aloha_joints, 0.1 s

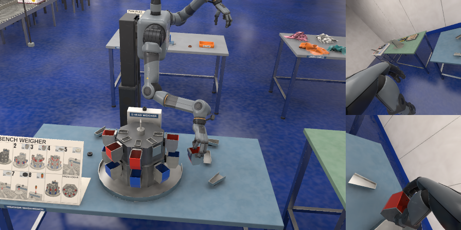R joints -2 20 27 88 -17 -76 38, 360 -651 909, -28 -11 -95, 38 -92 -1, 47, tips 16 14 124, 26 77 125, 6 77 125, -13 42 57. L joints 22 72 16 131 90 -94 17, 469 280 1313, 1 1 -100, -86 51 0, 69, tips 17 -4 124, 27 -89 125, 6 -89 125, -13 -40 67. Torso joints 792. Base. Camera 315 -1935 1865, -6 86 -51, 99 9 5
[0.379, 1.263, 0.288, 2.280, 1.570, -1.635, 0.295, 0.72, 0.017, -0.004, 0.124, 0.027, -0.089, 0.125, 0.006, -0.089, 0.125, -0.013, -0.040, 0.067, -0.043, 0.344, 0.468, 1.529, -0.303, -1.333, 0.662, 0.48, 0.016, 0.014, 0.124, 0.026, 0.077, 0.125, 0.006, 0.077, 0.125, -0.013, 0.042, 0.057, 0.792, 0.000, 0.000, 0.000]

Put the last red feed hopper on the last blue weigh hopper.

[0.378, 1.263, 0.289, 2.280, 1.571, -1.636, 0.294, 0.72, 0.017, -0.004, 0.124, 0.028, -0.089, 0.125, 0.006, -0.089, 0.125, -0.013, -0.040, 0.067, 0.017, 0.375, 0.513, 1.471, -0.343, -1.424, 0.735, 0.33, 0.018, 0.035, 0.120, 0.025, 0.066, 0.124, 0.006, 0.066, 0.123, -0.013, 0.041, 0.057, 0.792, 0.000, 0.000, 0.000]
